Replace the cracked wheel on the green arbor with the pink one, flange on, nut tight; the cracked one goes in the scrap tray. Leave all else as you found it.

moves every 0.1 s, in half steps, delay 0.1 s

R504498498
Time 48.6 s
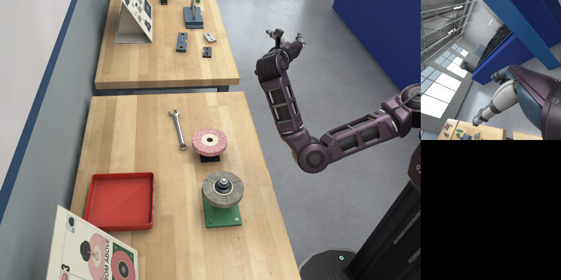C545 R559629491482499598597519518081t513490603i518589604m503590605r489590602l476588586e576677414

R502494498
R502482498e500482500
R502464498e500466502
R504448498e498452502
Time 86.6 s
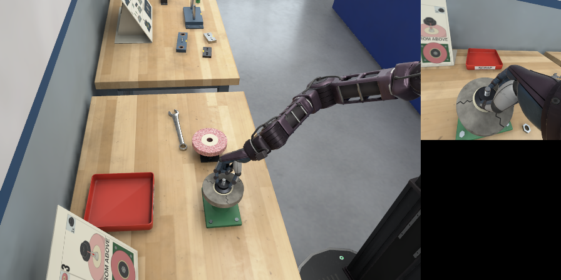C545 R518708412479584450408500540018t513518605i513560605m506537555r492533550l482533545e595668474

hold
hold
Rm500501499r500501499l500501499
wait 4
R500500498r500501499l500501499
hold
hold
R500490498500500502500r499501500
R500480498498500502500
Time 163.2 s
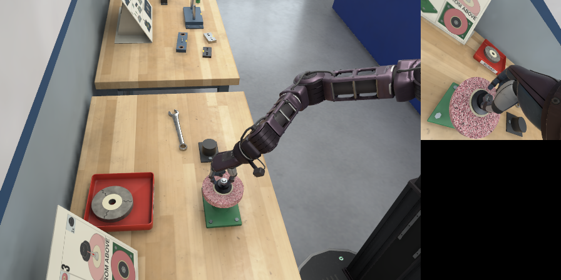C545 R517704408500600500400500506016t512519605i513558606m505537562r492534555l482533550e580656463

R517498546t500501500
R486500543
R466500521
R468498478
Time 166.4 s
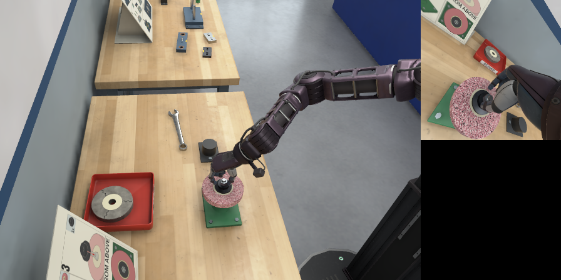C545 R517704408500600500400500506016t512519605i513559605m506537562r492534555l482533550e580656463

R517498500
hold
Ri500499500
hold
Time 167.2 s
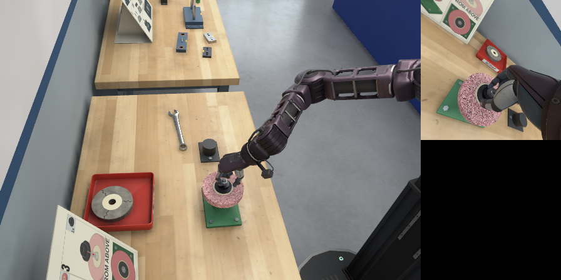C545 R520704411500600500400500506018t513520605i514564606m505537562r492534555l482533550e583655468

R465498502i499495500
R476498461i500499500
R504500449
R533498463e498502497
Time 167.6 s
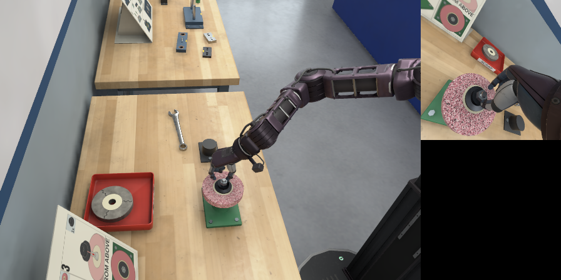C545 R515705411500600500400500507019t508516605i513558605m505537562r492534555l482533550e580656462

R540498499t505505500
R529498539t501502500
R501498545
R473500535
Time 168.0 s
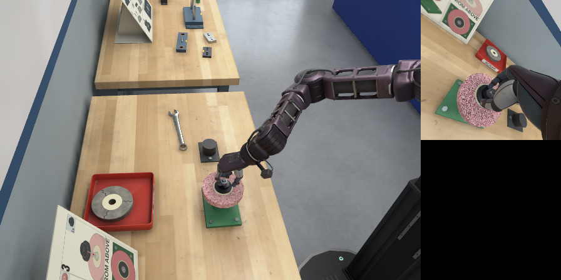C545 R520704411499600500400500506017t513521605i514564606m505537562r492534555l482533550e582655468

R464498500t499499500i499496500
R476498461
R502498450
R534498465
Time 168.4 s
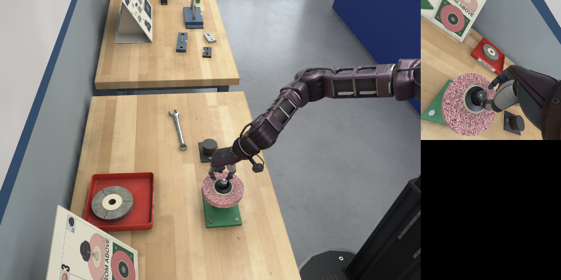C545 R515704411500600500400500506019t507516605i512558606m505537562r492534555l482533550e580656463

R540500499t505505499
R529500536t502502500
R501498545
R473500535i500495499
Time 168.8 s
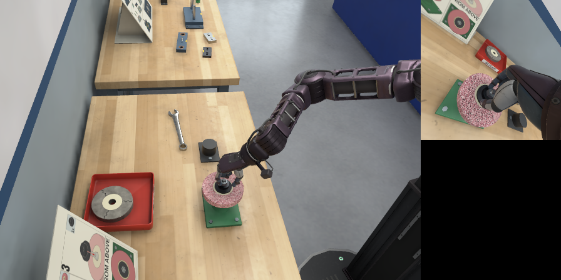C545 R520704411499600500400499506017t513520605i513564606m505537562r492534555l482533550e582655468

R464498500t499500500i500496499
R476498461e478500460
R504498452
R534498465t504502500i500501500
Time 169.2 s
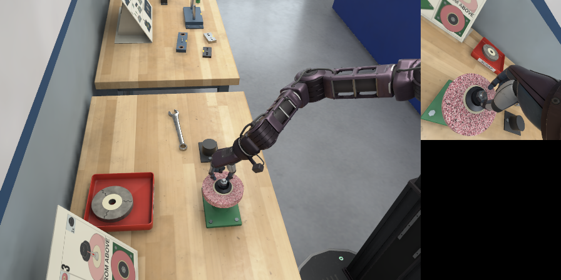C545 R515705411500600500400500507019t507516605i512558605m506537562r492534555l482533550e580655463

R540500499t505505499
R529500536t502502500
R500498546
R473500535t500499500i499495499
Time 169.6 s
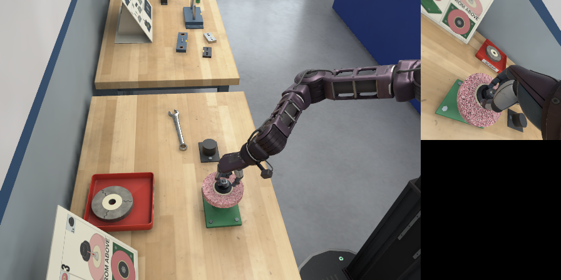C545 R520704411500600500400500506017t513521605i513564606m505537562r492534555l482533550e582655468

R464498500
R475498459
R502498450
R534498465t504503500
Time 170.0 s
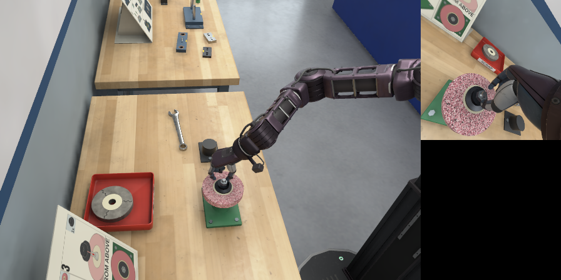C545 R515705411500600500400500507020t508515604i512559605m505537562r492534555l482533550e580656463

R542498501t504505500
R529498536t501502500e516486542
R501498545
R473500535
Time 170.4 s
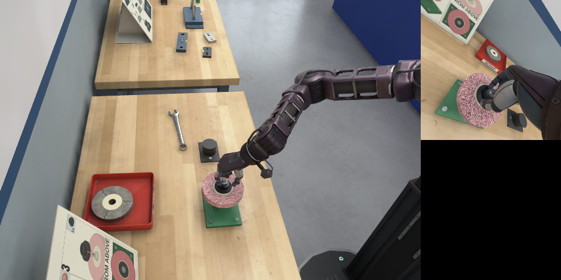C545 R520704411499600500400500506017t513520605i513564606m505537562r492534555l482533550e582654468

R466498499i500495500
R474498462i500499500
R502498450
R533498463
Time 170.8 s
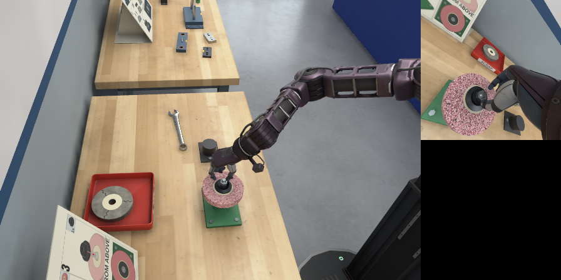C545 R515704411500600500400500507019t507516604i513558605m506537562r492534555l482533550e580655463

R541500496t506505500
R529500536t501501500
R507498539
R488500515
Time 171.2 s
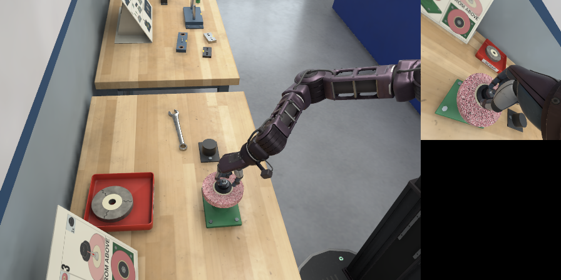C545 R520704411499600500400499506018t513520605i513564606m505537562r492534555l482533550e582655468

R483498490i500495500
Ri500498500
hold
hold
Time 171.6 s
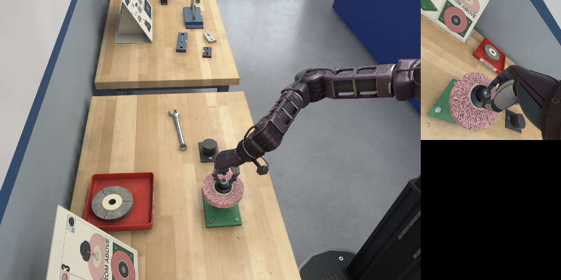C545 R518704411500600500400500506015t513520605i513558605m505537562r492534555l482533550e581655465

R503498501i500501500
hold
hold
hold
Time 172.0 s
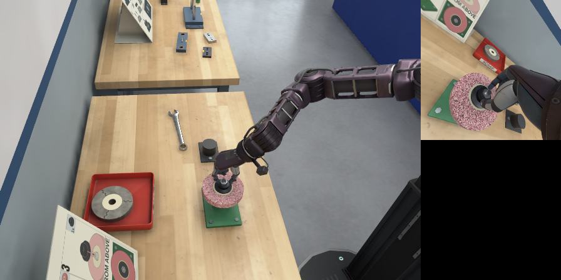C545 R518704411500600500400500507015t513520605i513559605m505537562r492534555l482533550e581655465

hold
hold
R502478499
R507458500
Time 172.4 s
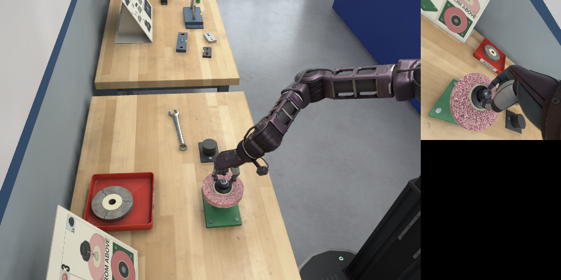C545 R518703411500600500400500507015t513520605i513559605m505537562r492534555l482533550e581655465

R533452509e501464531
R559466520e510452551
R571492527e519462553
R566512523e522480543
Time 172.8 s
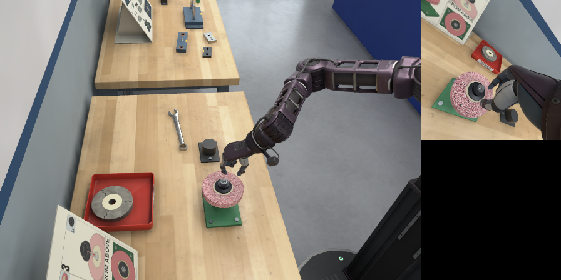C545 R527697414499600500400499507015t513520605i513559605m505537562r492534555l482533550e583648473

R542516513e516496523
hold
hold
R502500499
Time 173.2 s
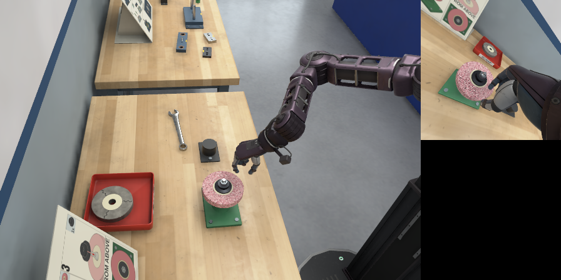C545 R532699416500600500400500507015t513520605i513559605m505537562r492534555l482533550e585647476

hold
B502498499
R502498499 B506494497
B513487494
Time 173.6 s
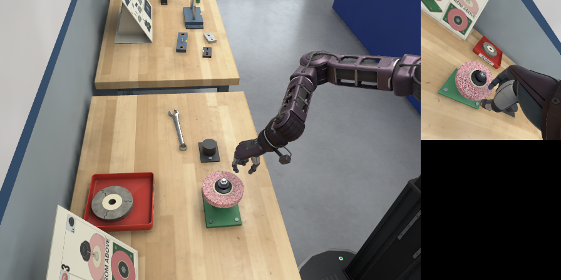C545 R531699417500600500400500507015t513520605i513559605m505537562r492534555l482533550e584647477

B521480491
B528474489
B533468486
B538462484
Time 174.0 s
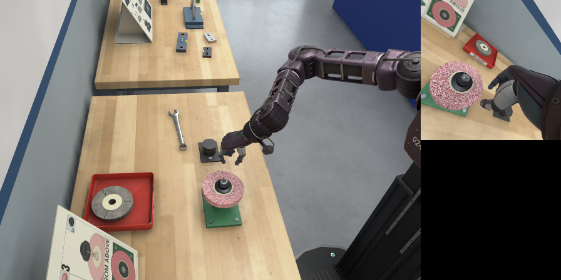C545 R517699428500600500401500510015t513520605i513559605m505537562r492534555l482533550e573647487

B542458482
B545456480
B548453479
B549451478
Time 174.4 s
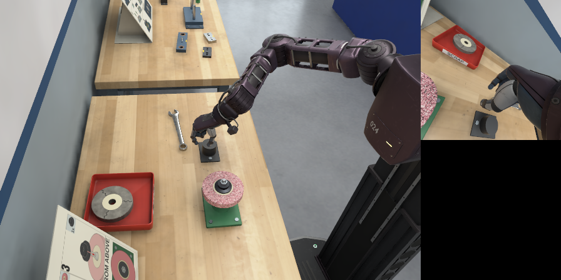C545 R495699449500600500401500516015t513520605i513559605m505537562r492534555l482533550e553647504

B549451479
B549451479
B547454480
B544457481
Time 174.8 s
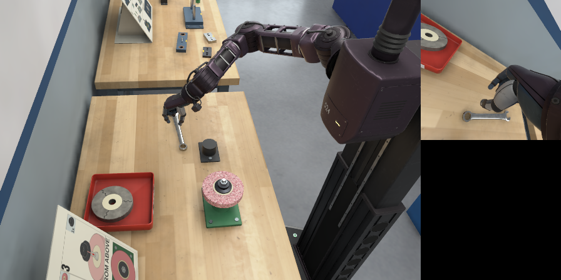C545 R471699473500600500402500522015t513520605i513559605m505537562r492534555l482533550e533647524

B539461483
B535465484
B530471487
B524478490
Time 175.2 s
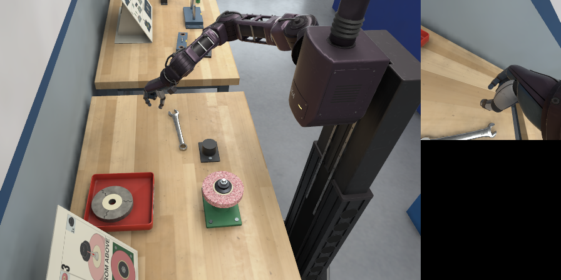C545 R456699492500600500404500527015t513520605i513559605m505537562r492534555l482533550e520647539

B517483493
B509491496
hold
hold
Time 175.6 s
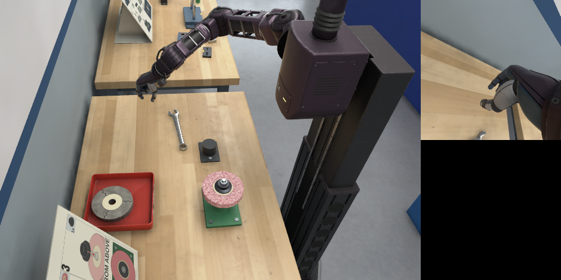C545 R451699497500600500404500528015t513520605i513559605m505537562r492534555l482533550e516647544

hold
hold
hold
hold
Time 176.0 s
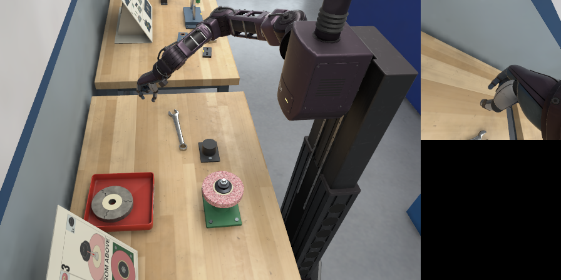C545 R451699497500600500404500528015t513520605i513559605m505537562r492534555l482533550e516647544

hold
hold
hold
hold
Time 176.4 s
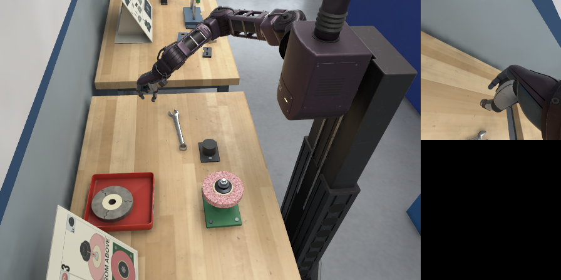C545 R451699497500600500404500528015t513520605i513559605m505537562r492534555l482533550e516647544

E501500
E514504
E542513
E576525
E604534
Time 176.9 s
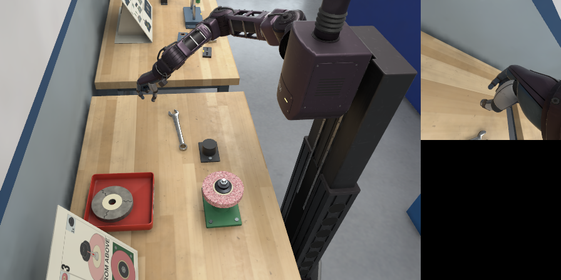C545 R451699497500600500404500528015t513520605i513559605m505537562r492534555l482533550e516647544

E618539
E614537
E591530
E556518
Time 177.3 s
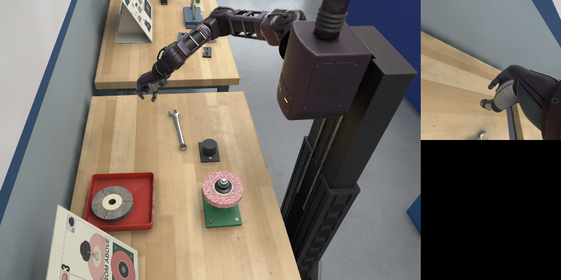C545 R451699497500600500404500528015t513520605i513559605m505537562r492534555l482533550e516647544

hold
hold
hold
hold
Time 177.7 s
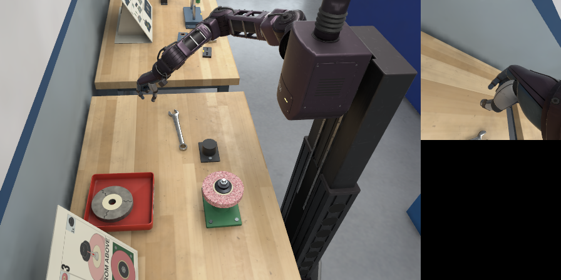C545 R451699497500600500404500528015t513520605i513559605m505537562r492534555l482533550e516647544

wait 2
R520520500500490502500
R541542504500478502500
R561562506500468502500
R569570507500462504500
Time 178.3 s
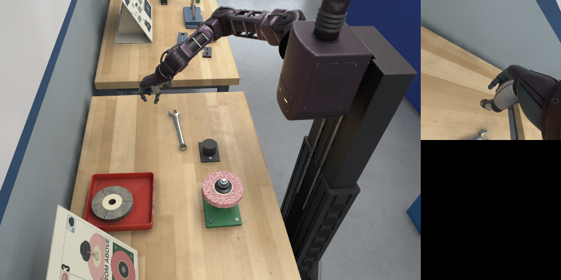C545 R456704498499600500402499519015t513520605i513559605m505537562r492534555l482533550e521648548

R571574507500462504500
R569574505500462502500
R559564506500468502500
R551556505500472502500
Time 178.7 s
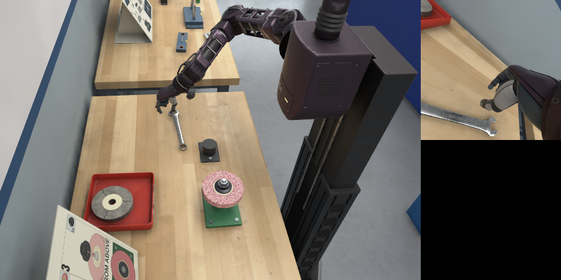C545 R470719499497600500400497492015t513520605i513559605m505537562r492534555l482533550e531649553

R541544504500478502500
R530532503500482500500
R518518500500490500500
hold
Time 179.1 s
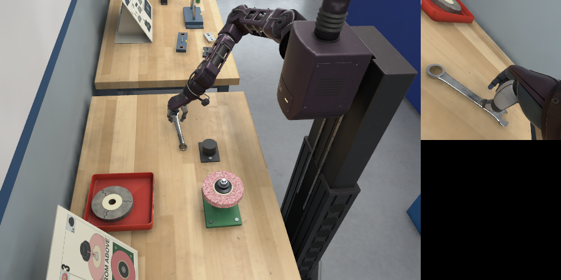C545 R477727500496600499403496478015t513520605i513559605m505537562r492534555l482533550e534650554

hold
hold
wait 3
R498500498
hold
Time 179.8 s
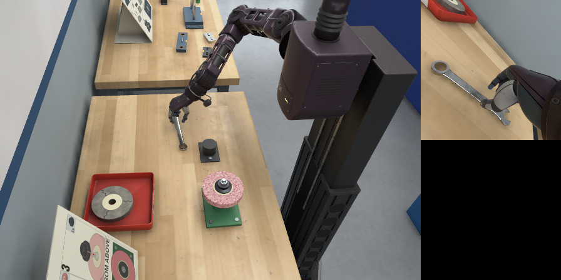C545 R477728500496600499403496477015t513520605i513559605m505537562r492534555l482533550e534650554

hold
hold
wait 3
R502514498
R502526498
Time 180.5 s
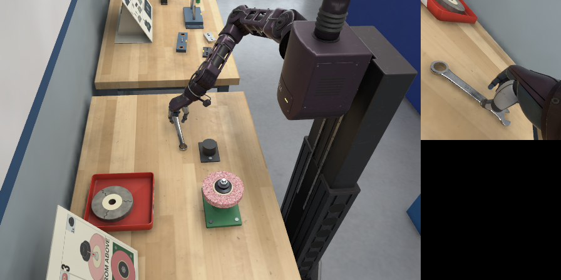C545 R477729500496600499403496477015t513520605i513559605m505537562r492534555l482533550e534651554

R502530498
R502522498
R502518498
R502514498
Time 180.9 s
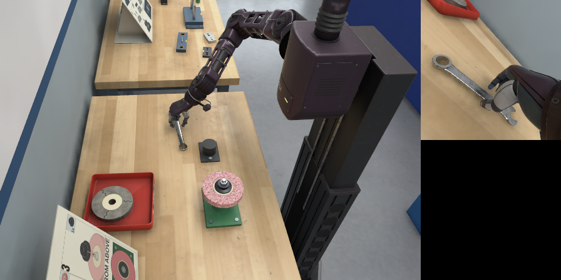C545 R477734500496600499403496477015t513520605i513559605m505537562r492534555l482533550e534654552

hold
R500504498
R500500498
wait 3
R502502498
hold
R500504498
Rt500505500i500495500
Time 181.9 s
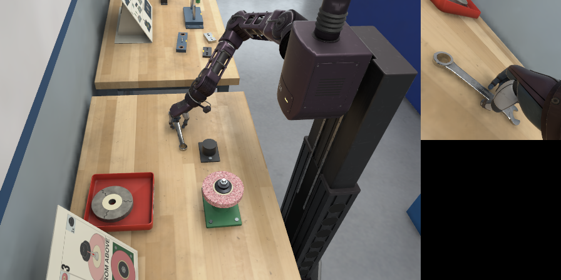C545 R478735500496600499403496477015t512520605i513559605m505537562r492534555l482533550e534655552

R500502498
Ri500494500
Rt500506500
Rt500505500i500499500
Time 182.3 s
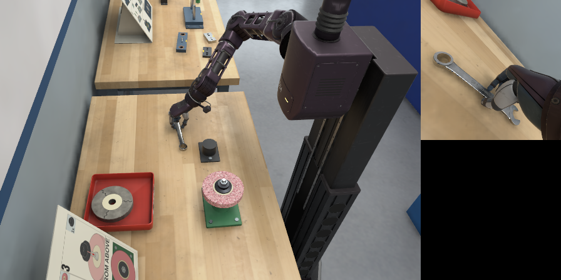C545 R478735500496600499403496477010t512523605i513554606m505537562r492534555l482533550e534655552

Rt500506500
Rt500503499i500497499
Rt501515495i502484495m500500499r500500499l500500499
R498502500t503526489i505473489m500500497r500500497l500500498
Rt505534483i507468482
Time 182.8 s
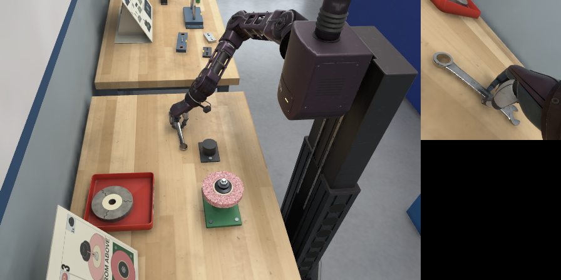C545 R478735500496600499403496477006t512526605i513552605m506537562r492534555l482533549e534654552

Rt503530486i505474487m500500497l500500498
Rt503525488i505476487m500500497r500500498l500500498
R502506498t503526487i505475486r500500498
R502506498500498500500t503527486i505474485m500500497r500500498l500500498
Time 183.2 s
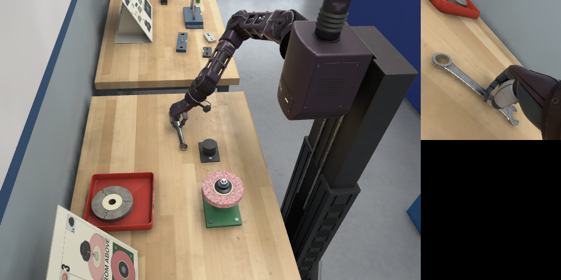C545 R477734500496600499403496477000t513530603i514548605m506537557r492534551l482533547e534654552

hold
R502506498500500500500t504528485i506473484m500500498r500500498l500501498
Rm500500498r500500498
hold
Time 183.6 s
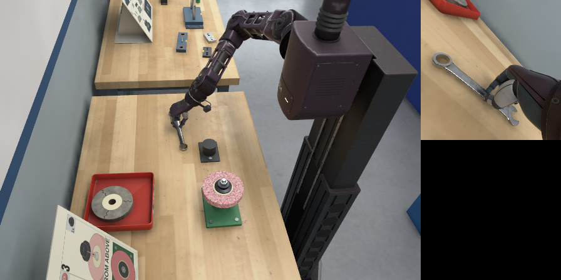C545 R477734500495600499403495477000t513530603i513548605m506537554r492534549l482534544e534654552

R500500498
R500496498m500501499r499501499l500501499
R500492498
R502482498
R502470498
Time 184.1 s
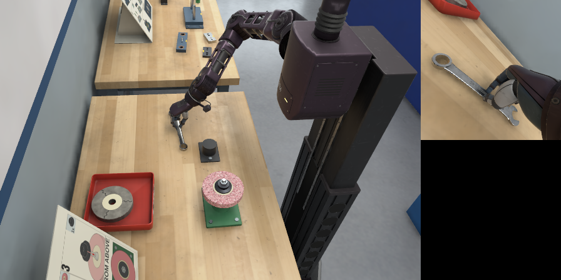C545 R477734500496600499403496477000t513530603i513548605m506538553r491535548l482535543e534653553

R502454498r500501499
R500440498
R500434498
R502436498500498500500
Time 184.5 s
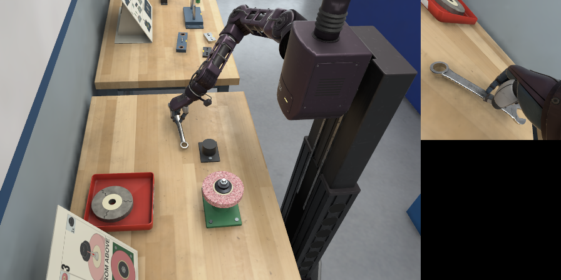C545 R478724500496600499403495477000t512530603i513548605m506538553r491536547l482535543e535648556

R507446493500486500500
R513456487500474500500
R516468484500464500500
R518472482500460500500
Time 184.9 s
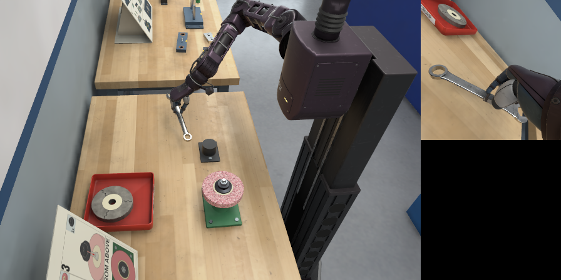C545 R479714499496600499406495466000t512530603i513548605m506538553r491536547l482535543e537641558

R518474482500460500500
R520478482500460500500
R520482482500460500500
R518484480500460500500
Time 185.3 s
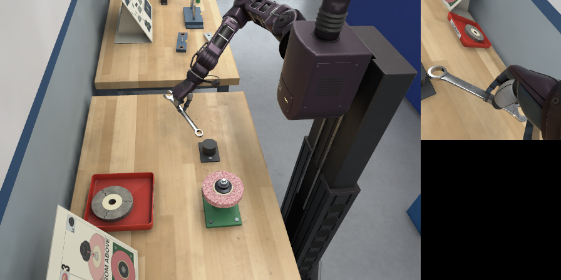C545 R483709495496600497420495441000t511530603i513548605m506538553r491536547l482535543e538637560

R518484480500460498500
R518486482500458498500
R520488482500458500500
R520490482500460500500
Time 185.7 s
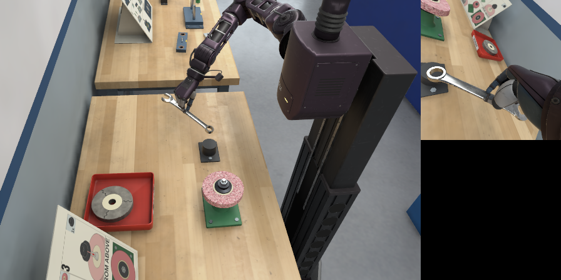C545 R487707492498600496439496421000t511530603i513548605m506538553r491536547l482535543e538635560

R520492480500460500500
R520494480500458500500
R520494480500458500500
R520496480500460500500
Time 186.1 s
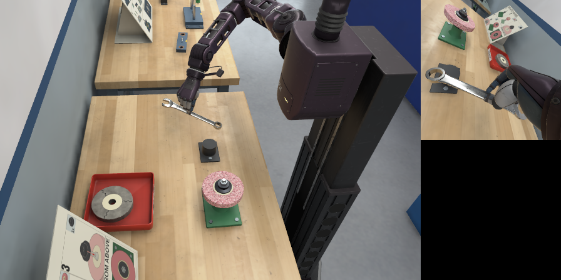C545 R490705489498600496464495407000t511531603i513548605m506538553r491536547l482535543e536636559

R520498480500460500500
R518498482500460500500
R518500482500460500500e477504488
R520502480500458500500
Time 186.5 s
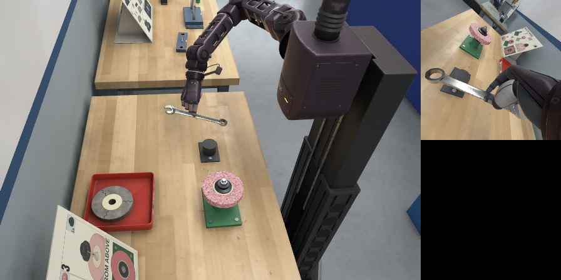C545 R494705485500600495491495400000t511531603i513548605m506538553r491536547l482535543e532637557

R520504480502458500500
R520506480502460500500
R518506482500460500500
R520508482500460500500
